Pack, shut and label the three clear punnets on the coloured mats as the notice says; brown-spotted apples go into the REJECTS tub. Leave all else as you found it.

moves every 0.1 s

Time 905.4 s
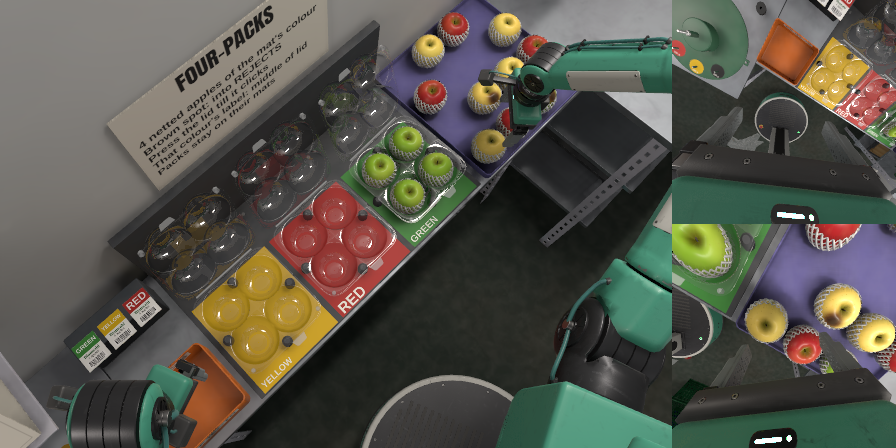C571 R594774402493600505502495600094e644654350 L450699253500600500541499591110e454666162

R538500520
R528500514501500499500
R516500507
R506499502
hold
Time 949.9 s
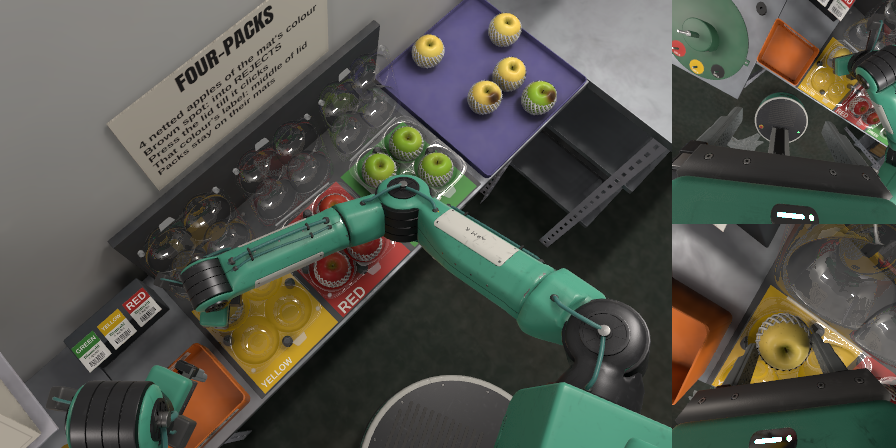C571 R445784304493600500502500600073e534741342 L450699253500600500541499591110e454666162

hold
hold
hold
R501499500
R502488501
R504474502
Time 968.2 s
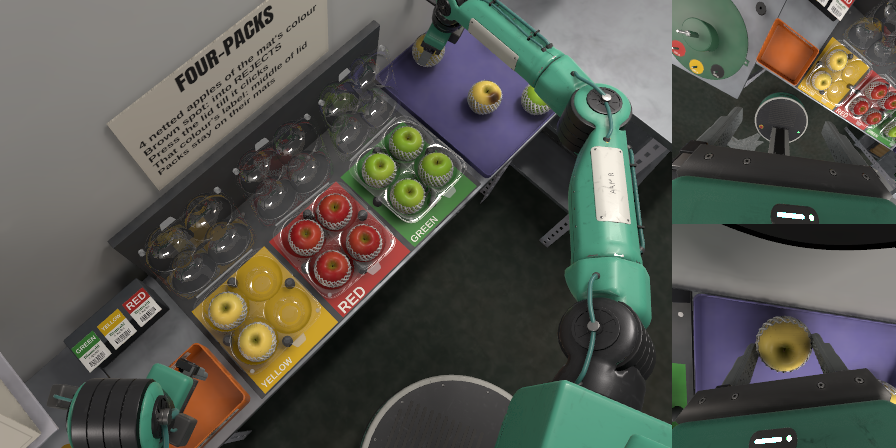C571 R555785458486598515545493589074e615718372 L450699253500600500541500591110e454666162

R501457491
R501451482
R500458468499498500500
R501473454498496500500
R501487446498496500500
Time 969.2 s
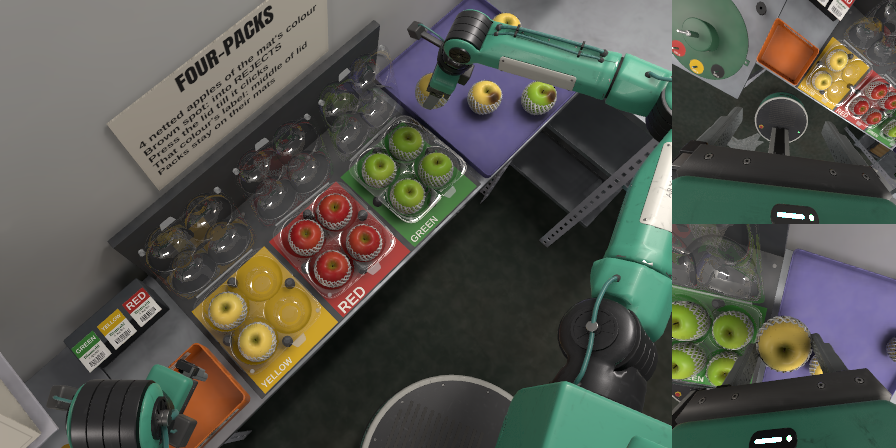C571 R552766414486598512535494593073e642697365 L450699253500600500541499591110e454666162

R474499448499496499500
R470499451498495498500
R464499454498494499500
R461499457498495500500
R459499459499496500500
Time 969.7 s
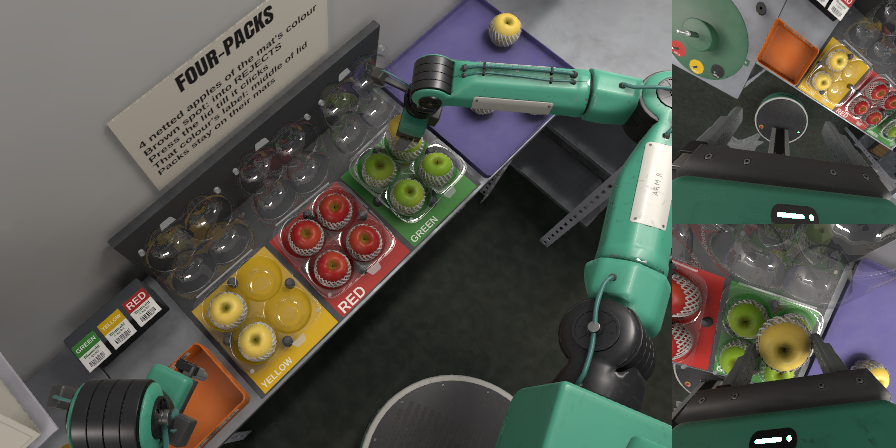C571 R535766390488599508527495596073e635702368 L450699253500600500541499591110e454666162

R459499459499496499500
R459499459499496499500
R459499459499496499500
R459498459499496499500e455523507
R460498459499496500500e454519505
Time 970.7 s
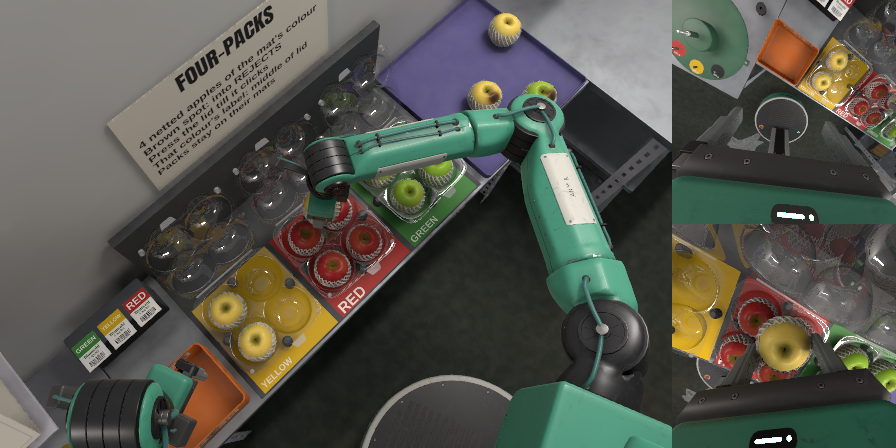C571 R492766349490599504513498599073e589725372 L450699253500600500541499591110e454666162

R460498460499496499500
R461499460499496499500e447508486
R461499460499496500500e449505484
R461499460499495500500
R461502461499495499500
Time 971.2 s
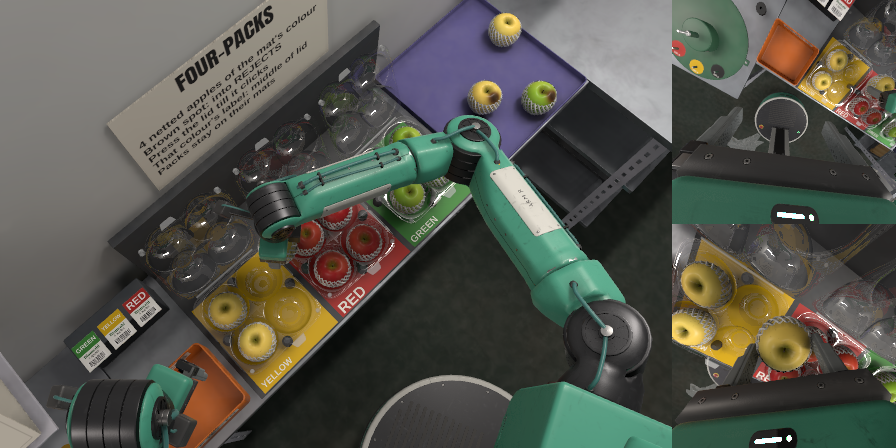C571 R471766328492600501505500600073e563730365 L450699253500600500541500591110e454666162

R465513465500496499500
R472523471
R484530483500499501500
R496531494
R502527500
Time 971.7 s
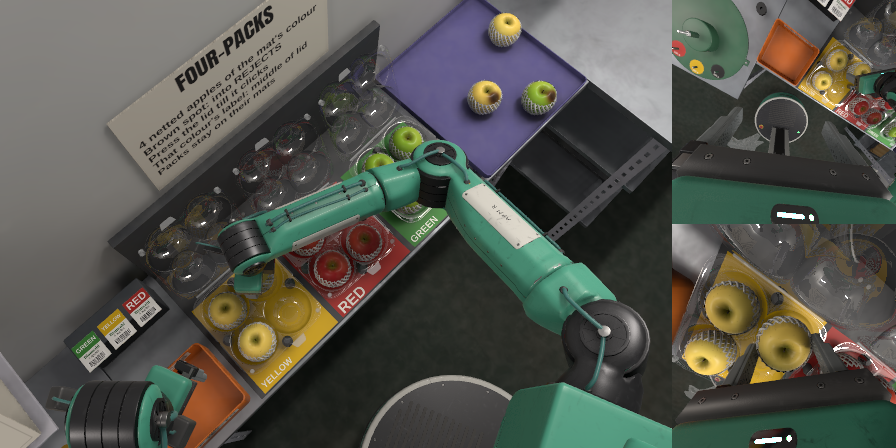C571 R461780318493600500502500600073e550736356 L450699253500600500541499591110e454666162

R503520501
R502511500
hold
hold
hold
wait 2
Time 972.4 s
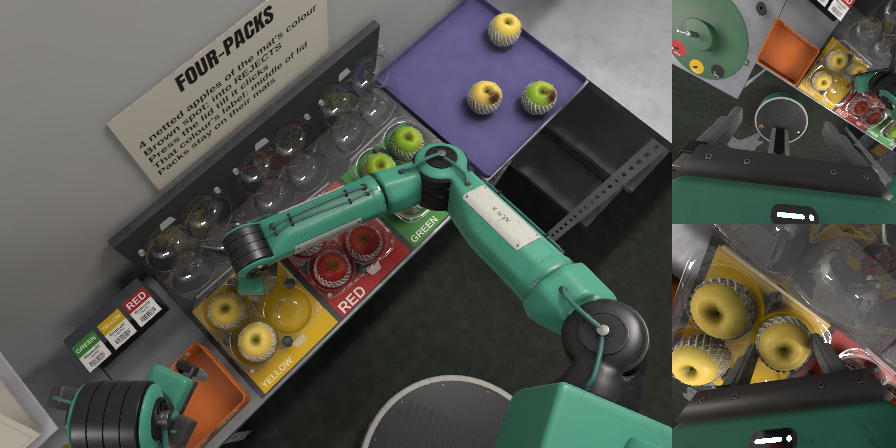C571 R461784318493600500502500600073e551739356 L450699253500600500541499591110e454666162

hold
R501498500
hold
hold
hold
R501499499500500500521
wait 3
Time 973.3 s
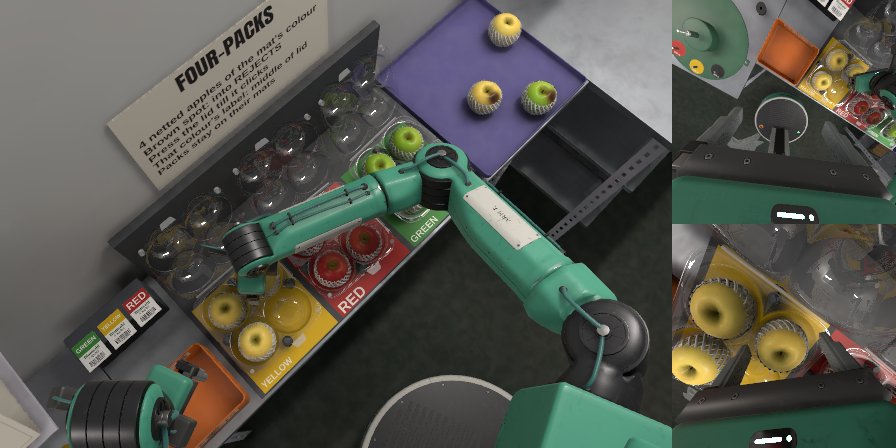C571 R461784318493600500502500600094e551739356 L450699253500600500541499591110e454666162

R502492500
R503479501
R510471508501500500500e504485508
R523473520502500499500
R535481532502500499500
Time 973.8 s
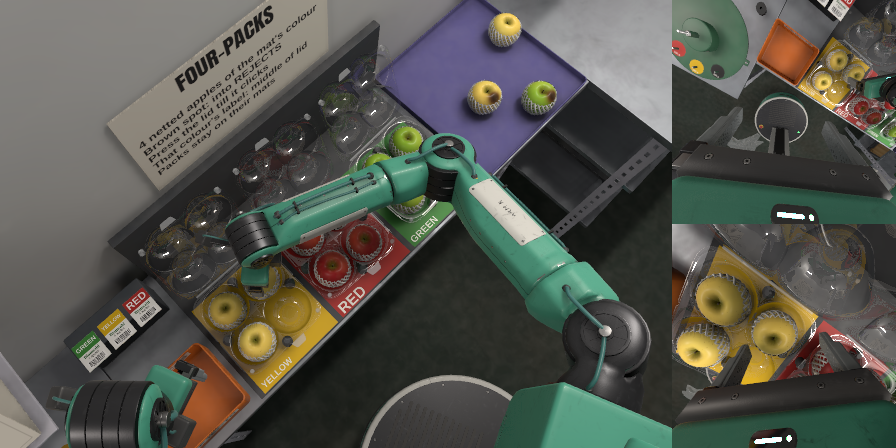C571 R466775322493600501502499600094e555734360 L450699253501600501541499591110e454666162

R541491538502500499500
R542497539502500499500
R542499538502500498500
R542499539503500498500
R542499538503500498500
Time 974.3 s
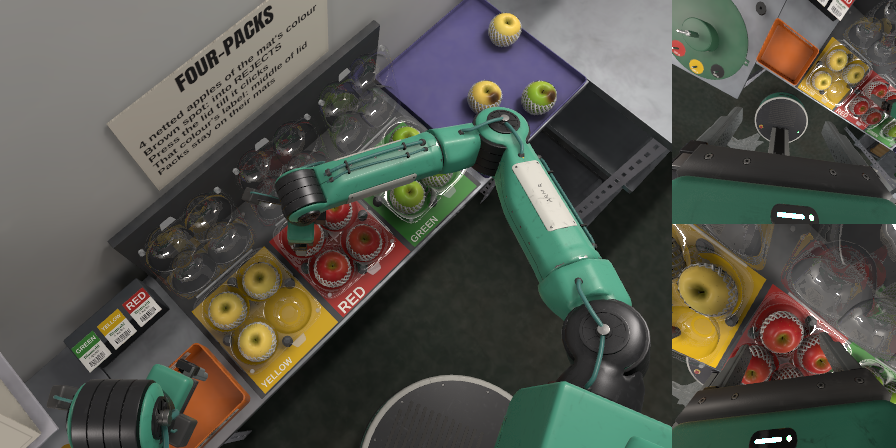C571 R487773343495600506501494600094e578729369 L450699253500600500541499591110e454666162

R542499539503500499500
R542498539503500499500e544484508
R543499539503500499500e544482506
R542498538502500498500e543481504
R542498537502500498500
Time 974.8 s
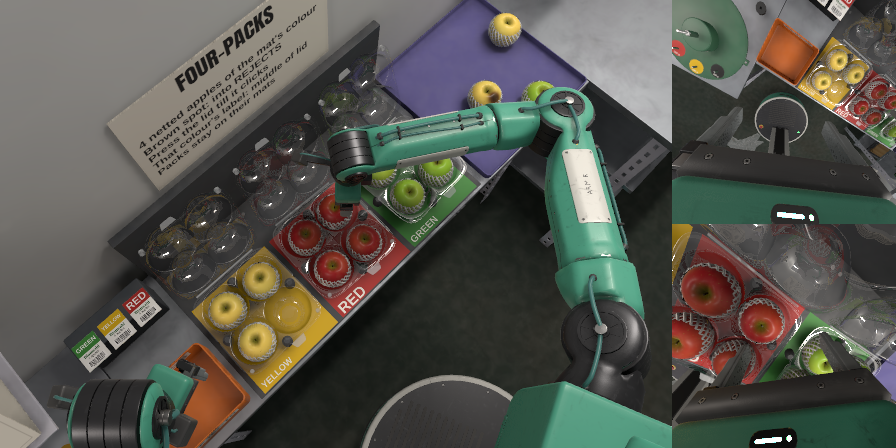C571 R509773364497599511501489599094e603721373 L450699253500600500541499591110e454666162

R542498538503500499500
R543499539503500499500
R542498539503500499500
R541498538503500499500
R542498538503500499500
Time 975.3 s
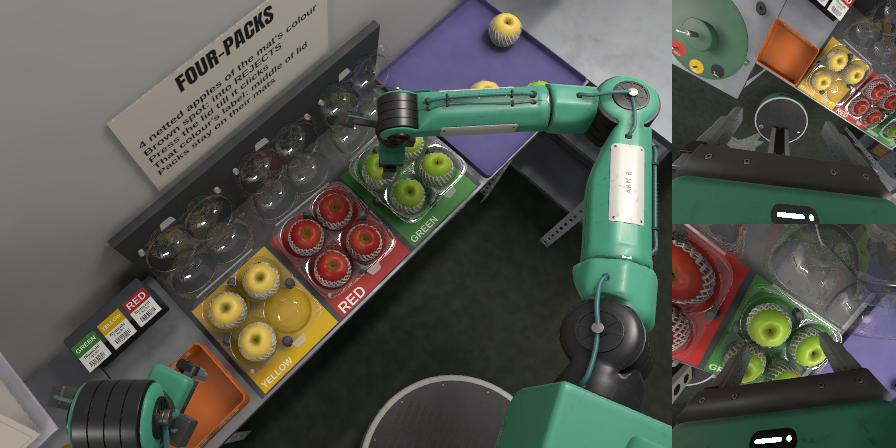C571 R530773386498599516501484599094e625710371 L450699253500600500541499591110e454666162

R542498538503500499500
R541498538503500499500
R541498538503500498500
R541499539503500498500
R541499541503500499500
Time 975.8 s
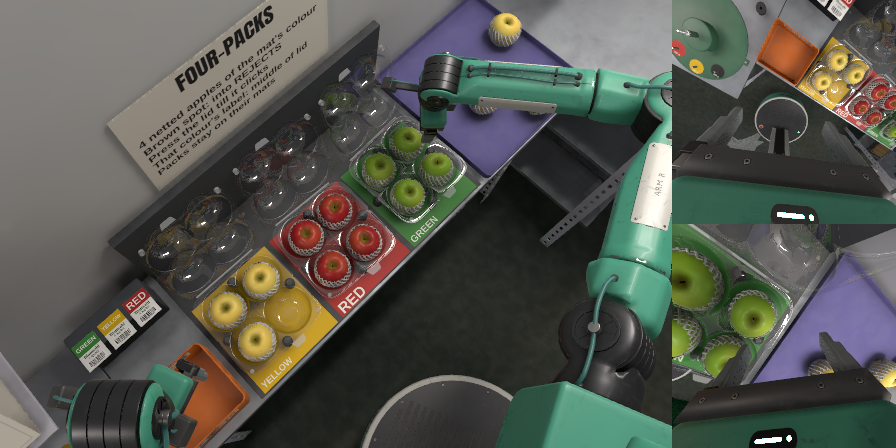C571 R551773407500598520500480598094e639700366 L450699253500600500541499591110e454666162

R540499541503500499500
R539498541503500499500
R537499542503500499500
R537499543503500499500
R536499543503500498500
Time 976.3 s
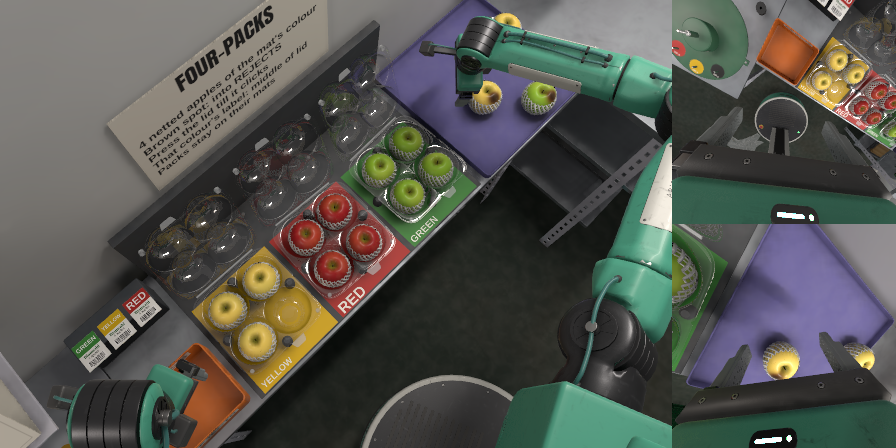C571 R570774430502597525500475597094e644695364 L450699253500600500541499591110e454666162

R536499544503500498500
R535499543503500499500
R535499543504500499500
R535498543504499499500
R534499542503499499500
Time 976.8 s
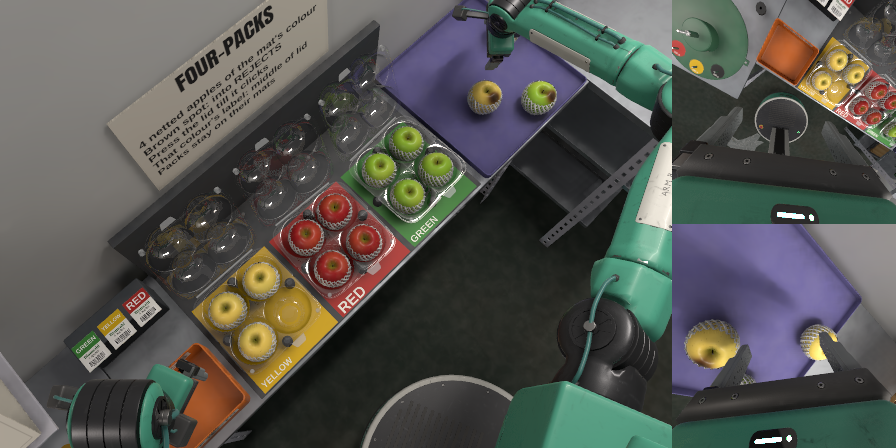C571 R589774454503595530499470595094e642697365 L450699253500600500541499591110e454666162

R534499543503500499500
R530499538503500499500
R523498529503500499500
R515498517
R506498506
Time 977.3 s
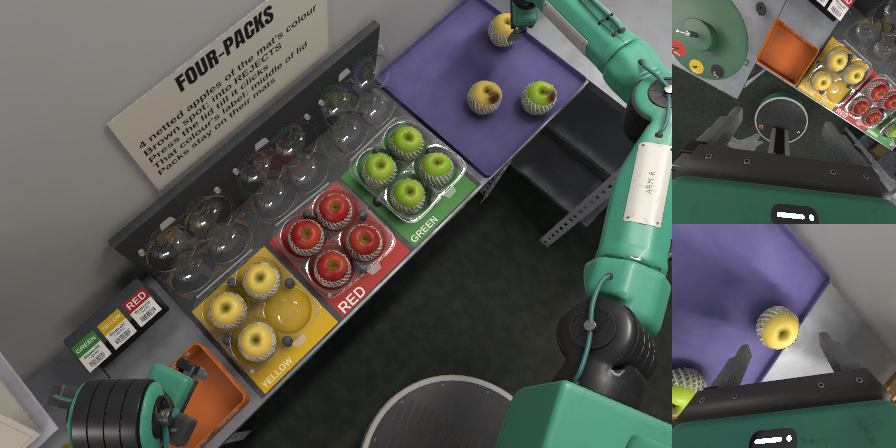C571 R602775472504594533498467594094e635704368 L450699253500600500541499591110e454667162

hold
hold
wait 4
R500498498
hold
R500498498
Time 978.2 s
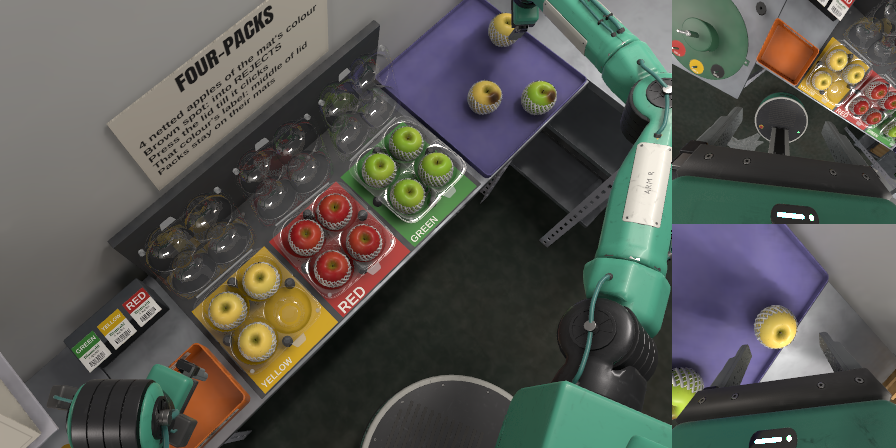C571 R602775472504594534498466594094e635704368 L450699253500600500541499591110e454666162

hold
R500500499500500500496
R501507500
R501516501500500500496
R501522501
R501523501500500499496
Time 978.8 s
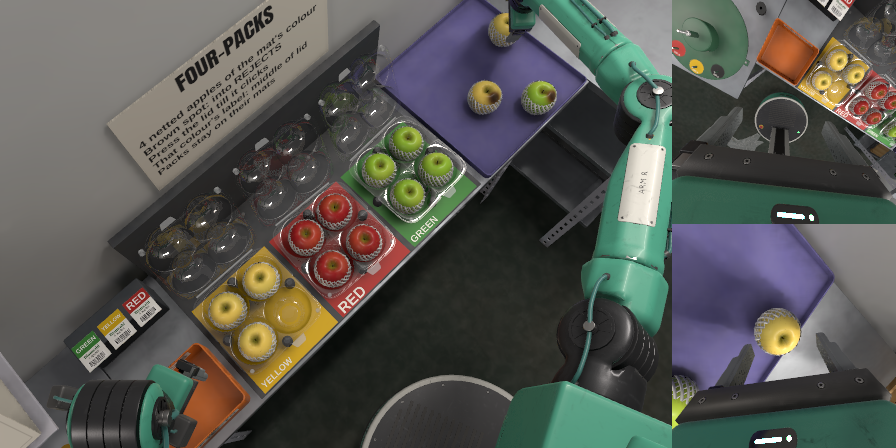C571 R602781473505594533498467594086e632707369 L450699253500600500541499591110e454666162

R501520500
R500515499501500500497
R501507498
hold
hold
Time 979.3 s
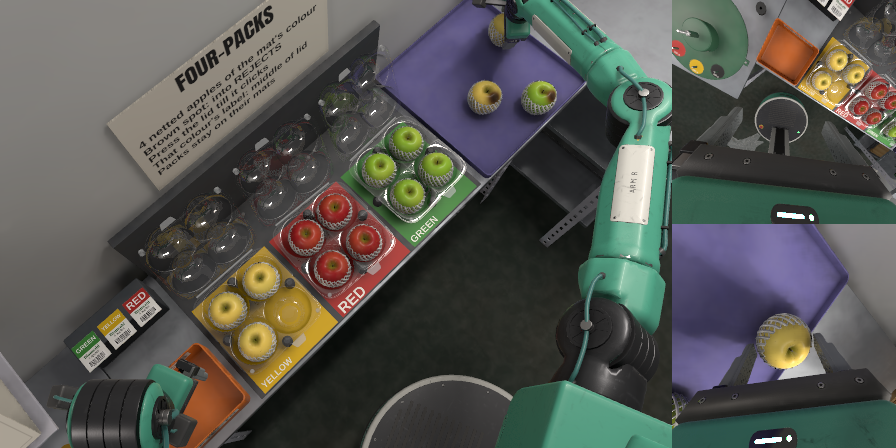C571 R602788473505594534498466594079e630710370 L450699253500600500541499591110e454666162

R500498498500500500496
hold
R500499499500500500496
hold
R501498499500500500496
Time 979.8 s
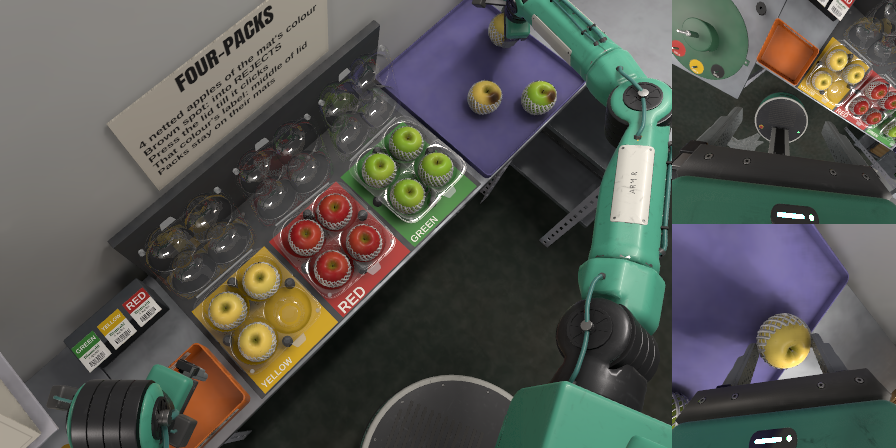C571 R602788473505594534498466594073e630710370 L450699253500600500541499591110e454666162

hold
R500496498
R500485498
R500471497
R498458492
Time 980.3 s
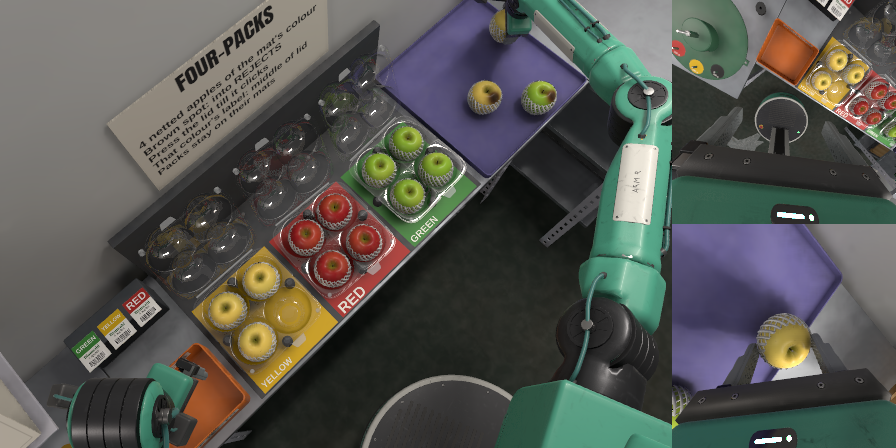C571 R602783473505594534498467594072e632708369 L450699253500600500541500591110e454666162

R492452485500500501500
R483459474499500501500
R474472464498500501500
R469486458497500501500e515490493
R467495455497500502500
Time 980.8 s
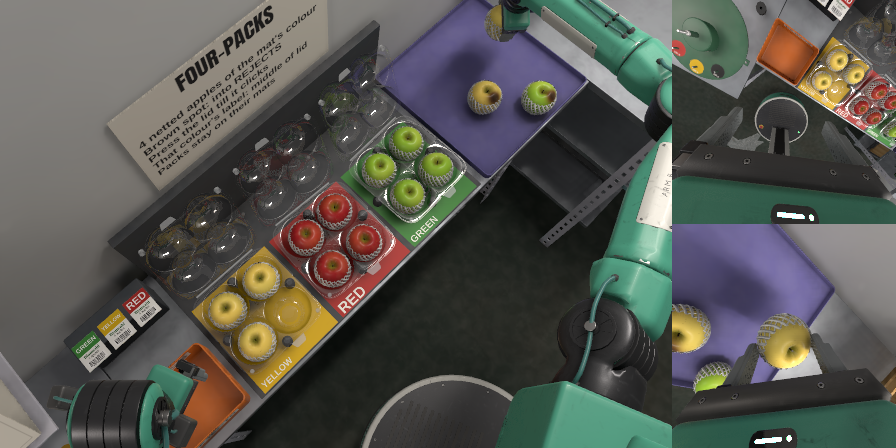C571 R592766459504595532498468595072e642697365 L450699253500600500541499591110e454667162

R466500454497500502500
R466500453497501501500
R466499454497501501500
R465500453497500502500
R465500453497500502500
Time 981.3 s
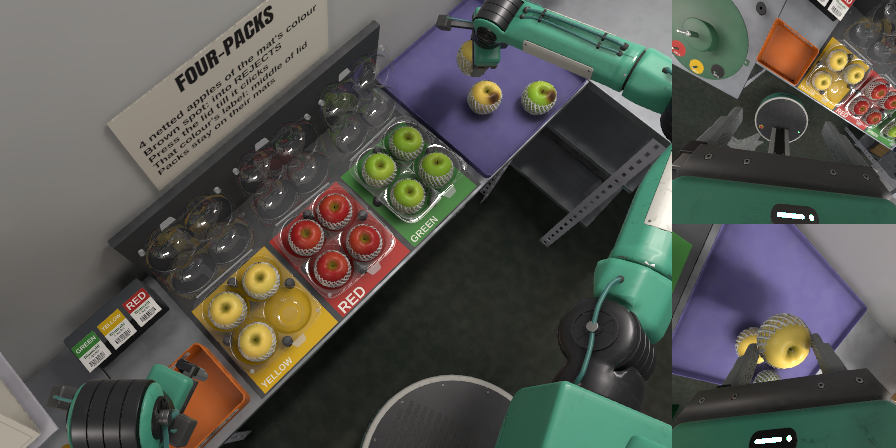C571 R576765438503596528499472596072e646694363 L450699253500600500541499591110e454667162

R465500453496500501500
R465500453496500501500
R465500453497500502500
R465500453497500502500
R465499453
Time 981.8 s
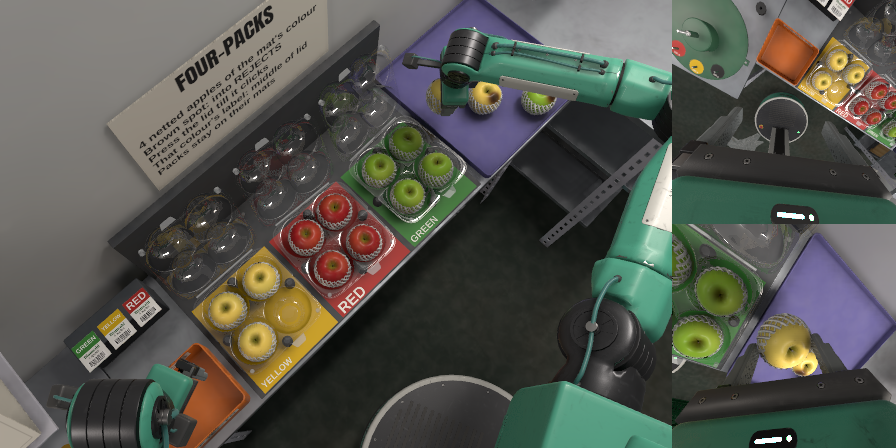C571 R557766412501598522500478598072e643696364 L450699253500600500541499591110e454667162

R465500453497500501500
R466499454497500501500
R466499454497500501500
R466499454497500501500
R466499453497500502500e472518511
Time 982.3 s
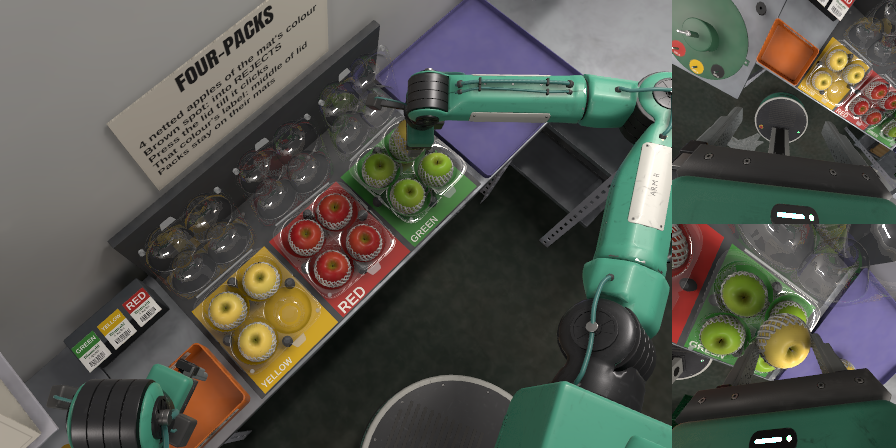C571 R539766387500599517501483599072e633705369 L450699253500600500541500591110e454667162

R466499453e469516510
R466498453498500501500e465518509
R466499453497500501500
R466499453497500501500
R466499454497500501500
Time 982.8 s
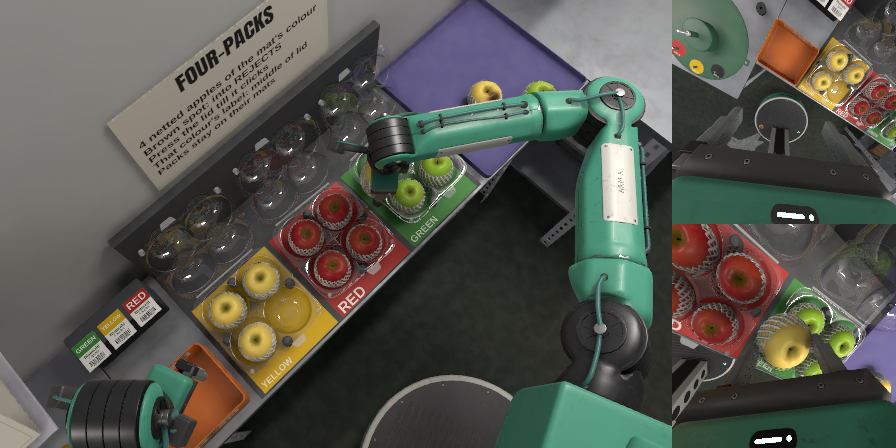C571 R522766363498599513501487599072e615714373 L450699253500600500541499591110e454666162

R466498453497500501500
R467499454497500502500
R466499453498500502500
R467498454498500501500e450517495
R466498453497500501500e449514493
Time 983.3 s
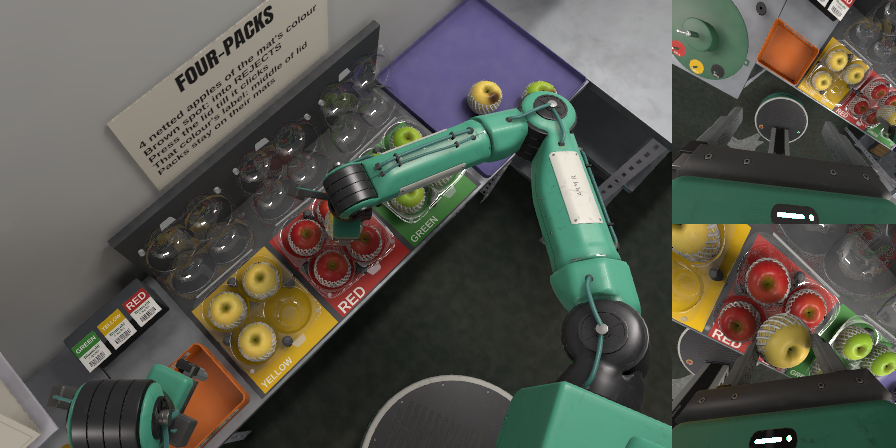C571 R504766340496600508501492600072e591725372 L450699253500600500541500591110e454666162

R466499453497500502500
R467499453498500502500
R467499453498500501500
R467500453497500501500
R467503454496500502500
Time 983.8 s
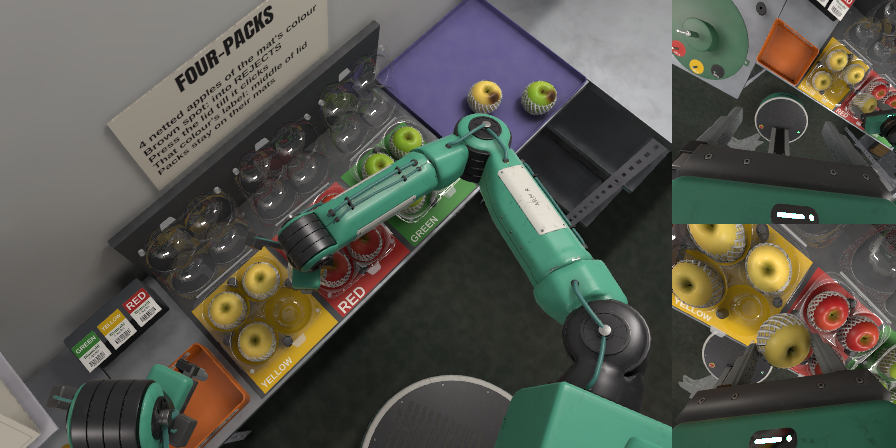C571 R487766315494600503502497600072e565732365 L450699253500600500541499591110e454666162

R472514460
R478525468e472514481
R489531483e488513488
R497531494e499513494
R502527500e504511497
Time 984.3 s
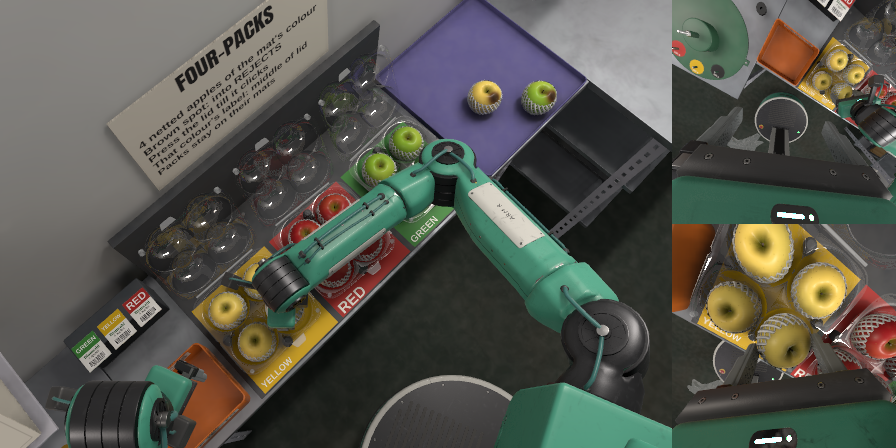C571 R477779302493600500502500600072e555739358 L450700253500600500541499591110e454666162

R502520501
R501510500
hold
hold
hold
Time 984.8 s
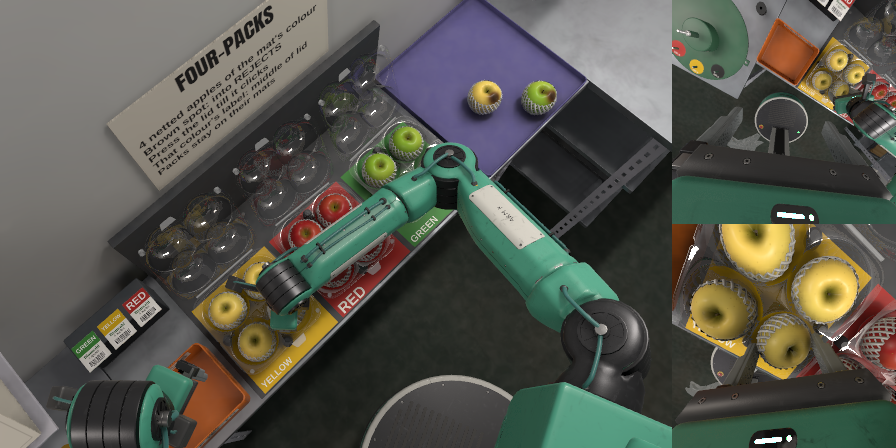C571 R477784302493600500502500600072e556741357 L450699253500600500541499591110e454666162

R501499499500500500522
hold
hold
hold
R501497499
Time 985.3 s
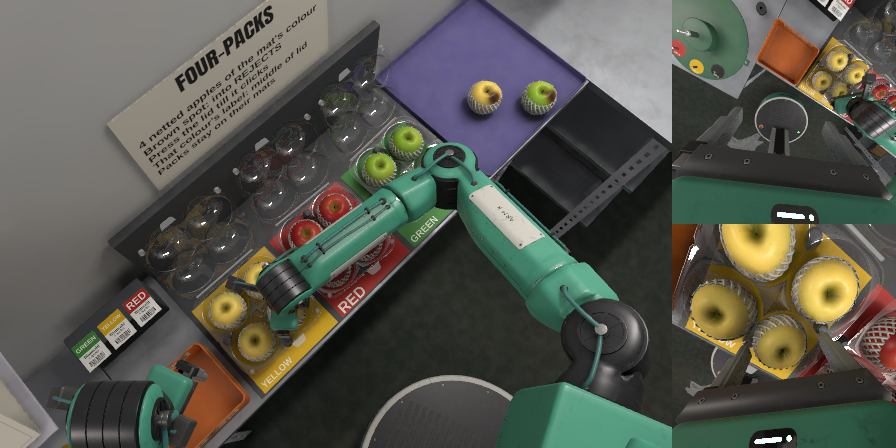C571 R477784302493600500502500600094e556741357 L450699253500600500541499591110e454666162

R501485500
R504472503
R517469513
R531475524
R540486533
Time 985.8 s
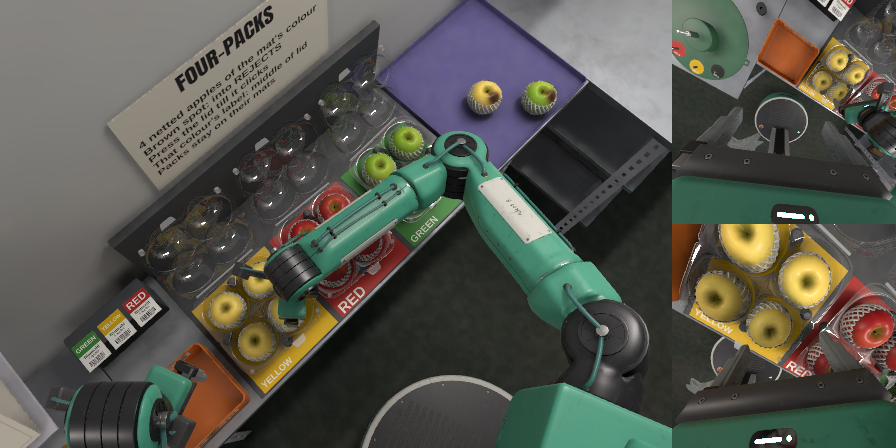C571 R483774308493600500502500600094e562736362 L450700253501600501541499591110e454666162

R543495537
R545499538501500499500
R545500538
R544500537
R545499538
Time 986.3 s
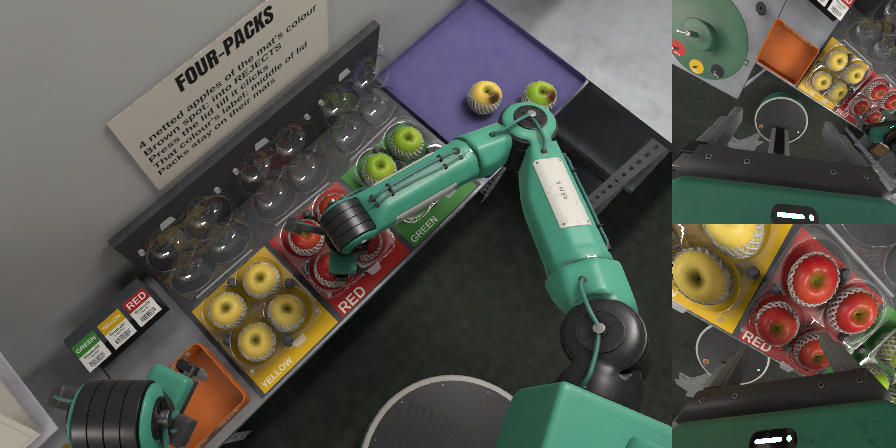C571 R506773328493600501502499600094e592729371 L450699253501600500541499591110e454666162

R545499537
R545499537
R545499537501500500500
R545499537
R546499537
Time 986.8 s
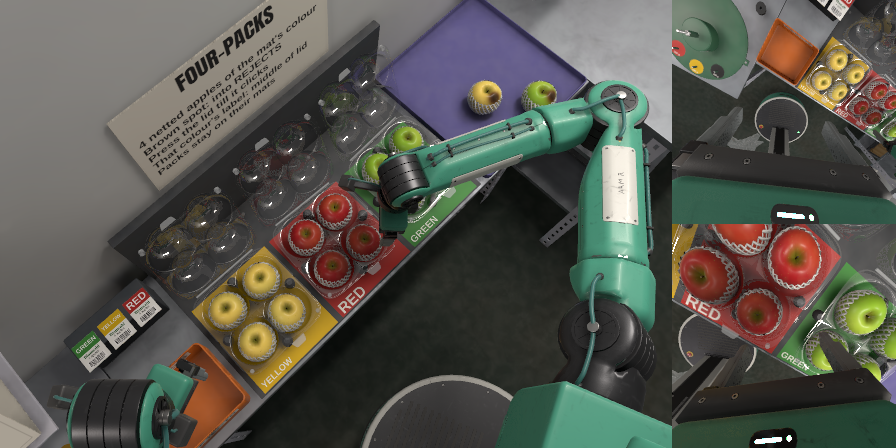C571 R529773348493600502502498600094e623713371 L450699253500600500541499591110e454666162

R545499537
R545499538501500499500
R545499537
R545499537e534469481
R545499537e532472480
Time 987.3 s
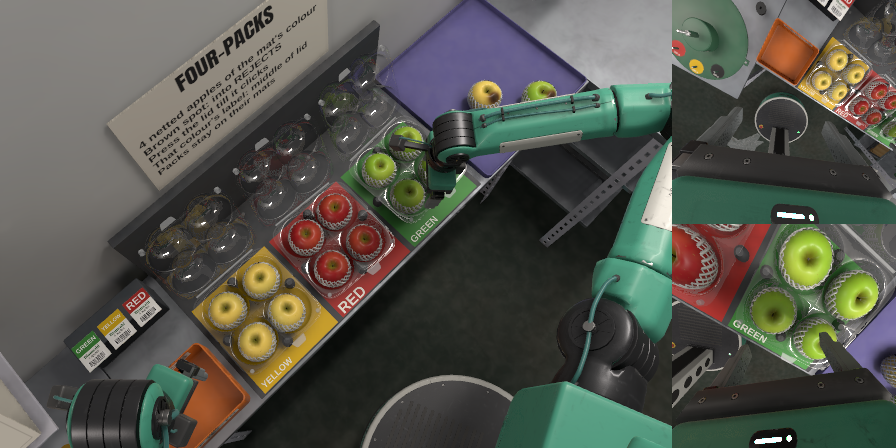C571 R552774368494600503501497600094e646693363 L450699253500600500541499591110e454666162

R545499537501501500500e525475481
R546499536e521478482
R546499537
R545498537501500500500
R545499536
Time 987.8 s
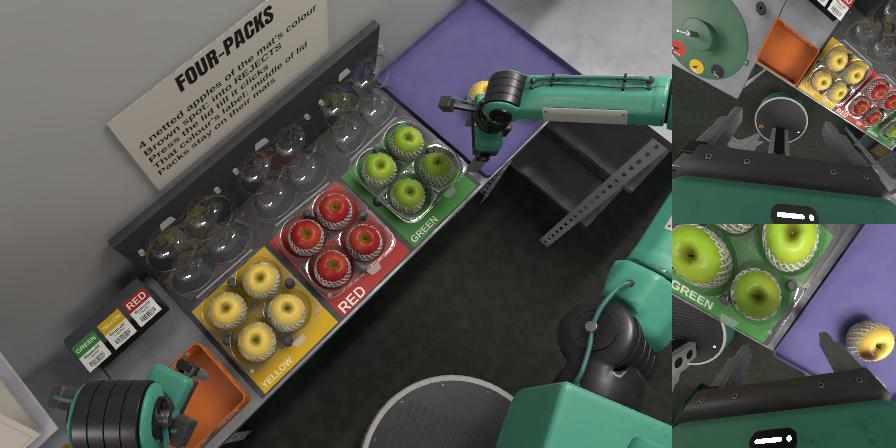C571 R575774389493600504502496600094e658681352 L450699253500600500541499591110e454666162

R545499536501500499500
R545499536
R545499536
R545499536501500500500
R545499536
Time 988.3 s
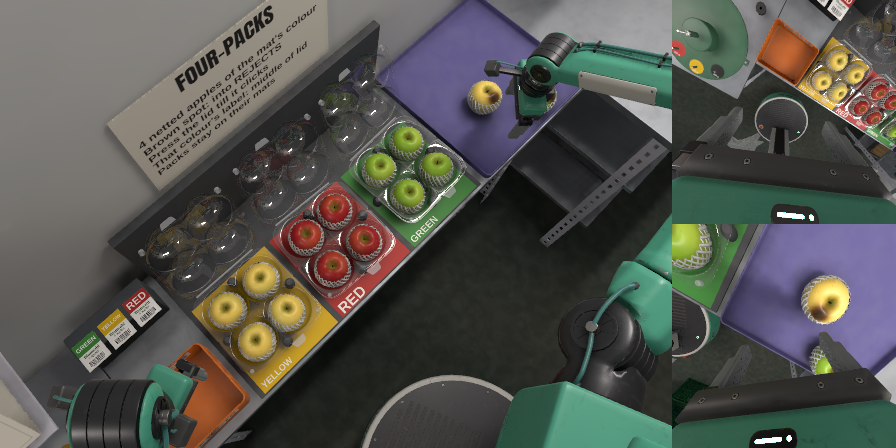C571 R597774409494600505502496600094e662677348 L450699253500600500541499591110e454666162

R543499535
R542499534501500499500e501509502
R535499528e500510503
R525498519
R514498510
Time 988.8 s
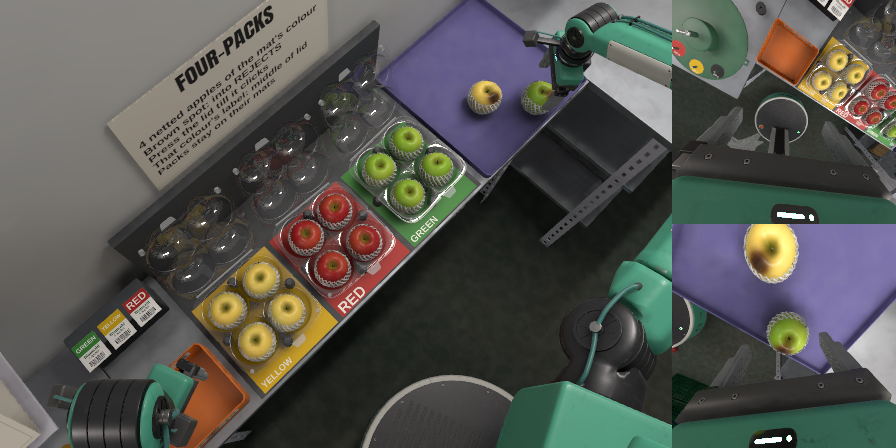C571 R616774426494600505502495600094e663680348 L450699253500600500541499591110e454667162

hold
R500499498501500500500
hold
hold
R500508499500500500496
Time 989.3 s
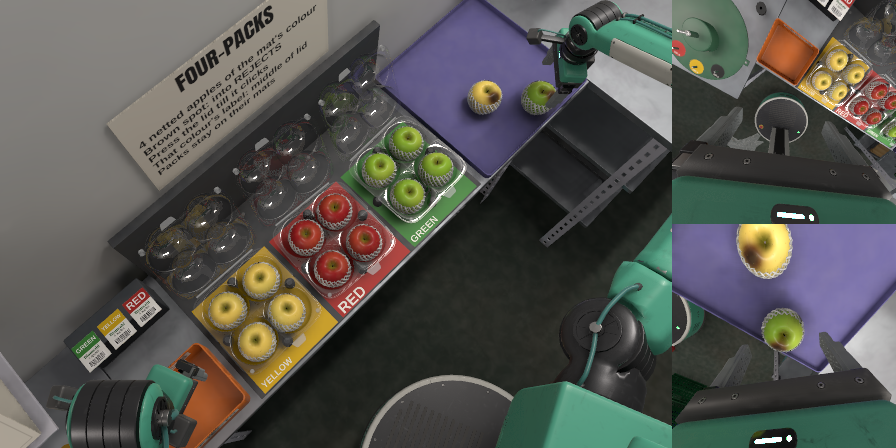C571 R617774427494600506502494600094e663680348 L450699253500600500541499591110e454666162

R501518500
R501523500500500500496
R500522499
R500520498501500500496
R501516498
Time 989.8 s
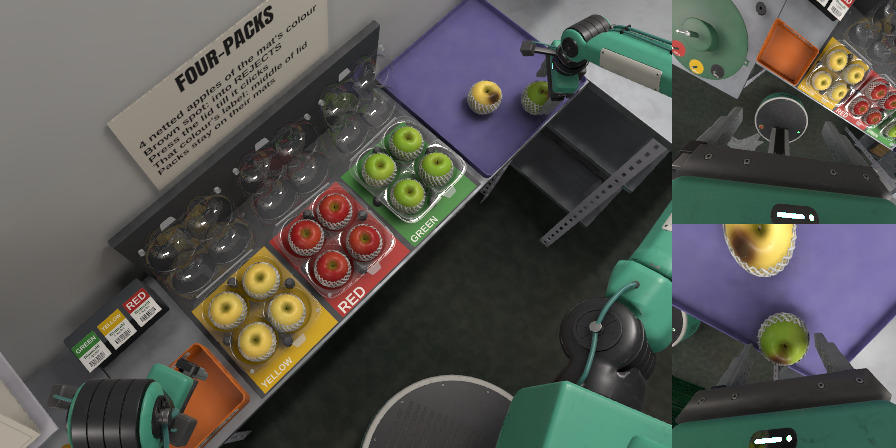C571 R617786427494600506502494600082e660684351 L450699253500600500541499591110e454666162

R501509499500500500497
hold
hold
R500498499501500500496
hold
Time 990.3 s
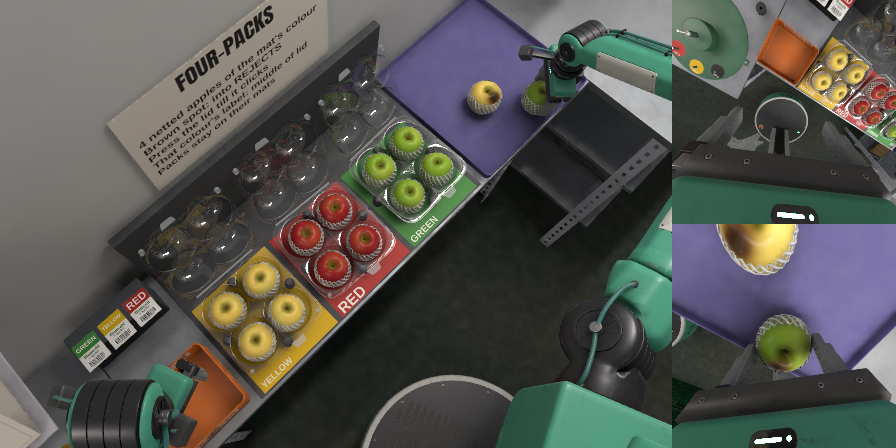C571 R617788427494600506502494600075e660685352 L450699253500600500541499591110e454666162

R500498499500500500496
hold
R501496499
R501485498500500500496
R499470497
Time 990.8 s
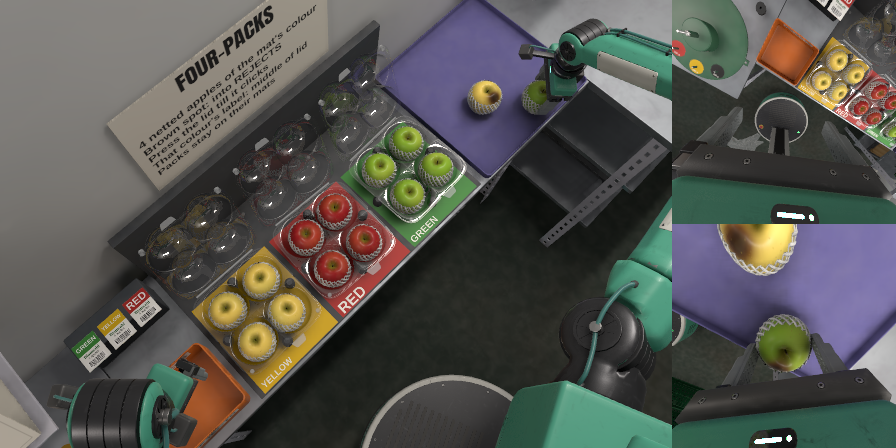C571 R617786427494600506502494600073e660684351 L450699253500600500541500591110e454666162

R495457493
R488452487
R476460477500498501500
R465473469499496502500
R460487464499496502500
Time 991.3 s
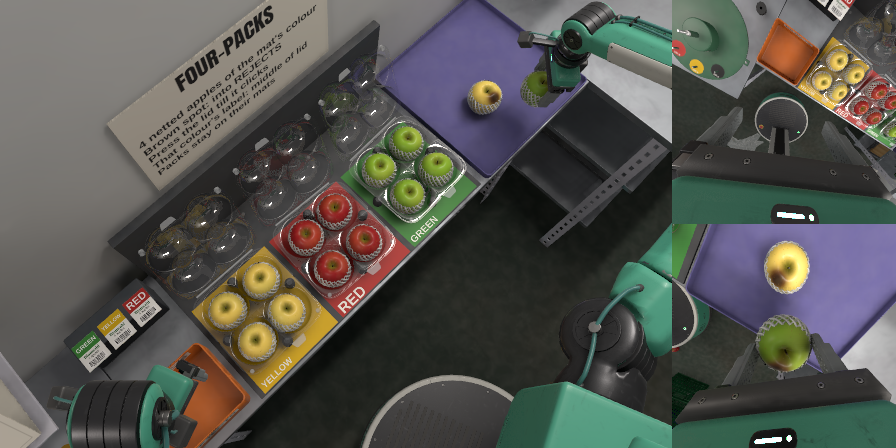C571 R608767418493600506499494600073e665676345 L450699253500600500541499591110e454666162

R458495463499496502500
R457499462499496502500
R456499461499496502500
R458499461499496502500e494506508
R457498461499496502500e493509510
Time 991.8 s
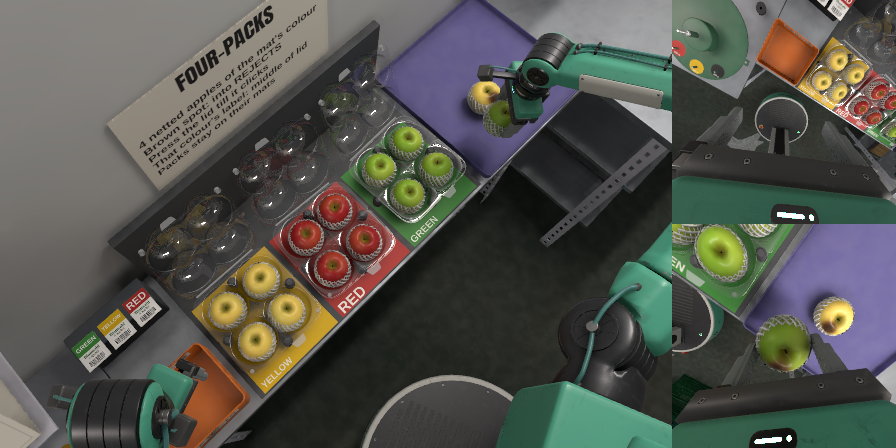C571 R586766398490599504492495600073e663675346 L450699253500600500541499591110e454666162

R457498462499496502500
R458499462499496501500
R457499461499496502500
R457499461499496502500
R457498461499496502500
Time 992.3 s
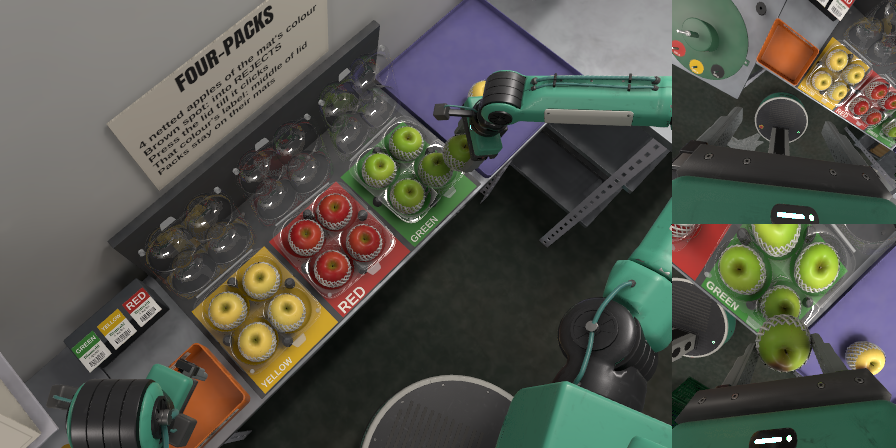C571 R564766378488599501485497599073e657681353 L450699253500600500541499591110e454666162

R457498461499496501500
R458499462499496501500
R457499461499496502500
R457499461499496502500
R457499460499496502500
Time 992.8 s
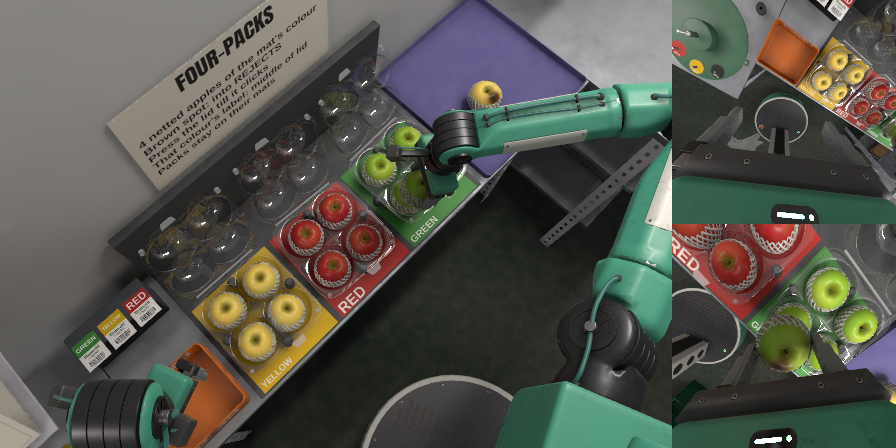C571 R542766358485599499478498598073e642696365 L450699253500600500541500591110e454666162

R458499461499496502500
R457498460499496502500
R457498460499496502500
R458499460500496501500e443537510
R458499461500496501500
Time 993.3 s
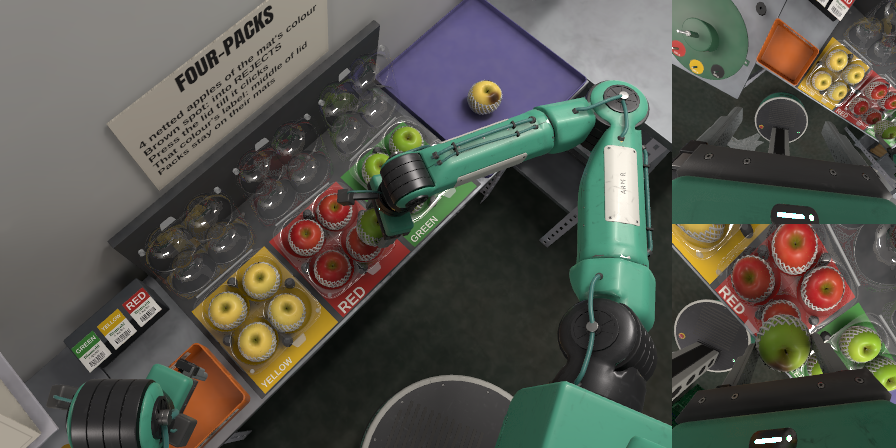C571 R520766338483598496472499596073e617716372 L450699253500600500541500591110e454666162

R457498460499496502500
R458499460499496502500
R458499461499496502500
R459499461499496502500
R459499461500496502500e442516487
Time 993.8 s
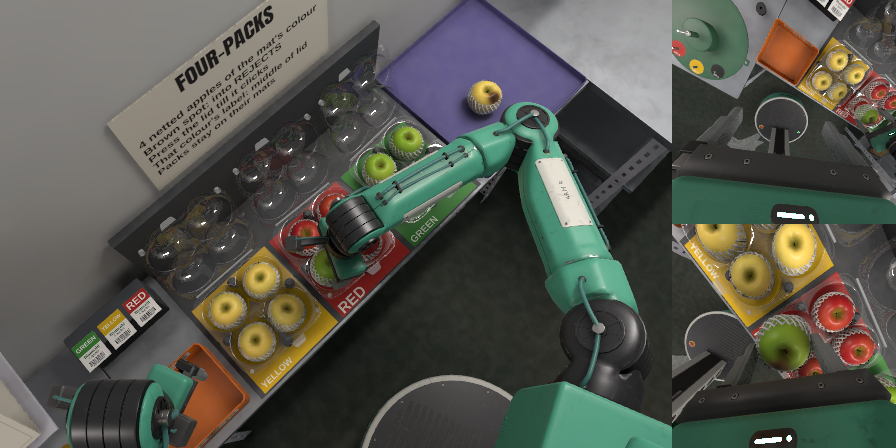C571 R497766318481598493465500594073e586731370 L450699253500600500541500591110e454666162

R459499461500496502500e443512484
R458498461499496502500
R459498461499496502500
R459499461500496502500
R459498461500496502500
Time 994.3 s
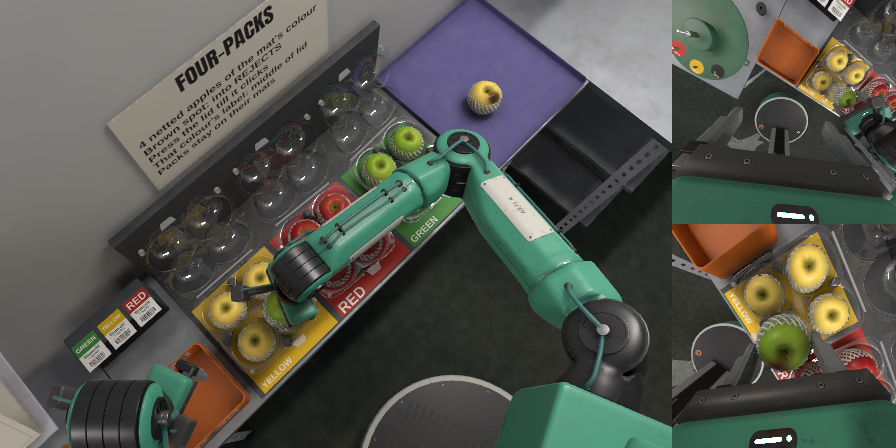C571 R475766298479597491458500591073e557736360 L450699253500600500541499591110e454666162

R459498461499496502500
R459498462499496502500
R459498462499496502500
R458499462500496502500e458496466
R459499463500496502500e461493466
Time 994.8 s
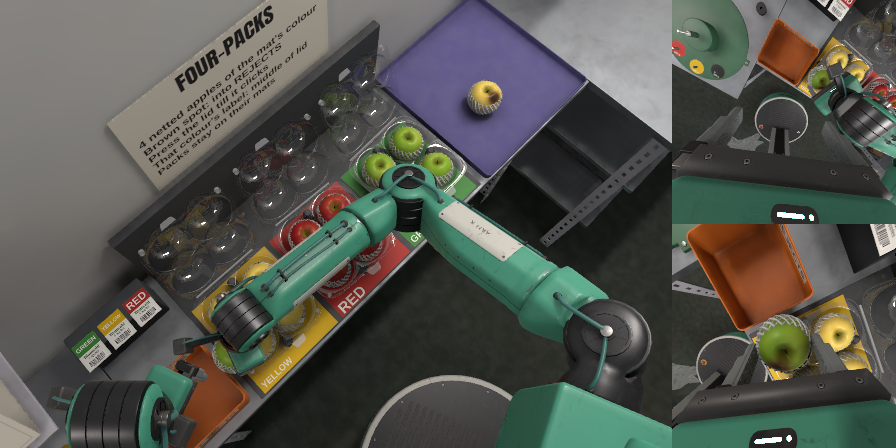C571 R453766277478597488452500587073e534737343 L450699253500600500541499591110e454666162

R459498462499496502500
R458498462499496502500
R459500463499496503500
R461505465499495503500
R469519472
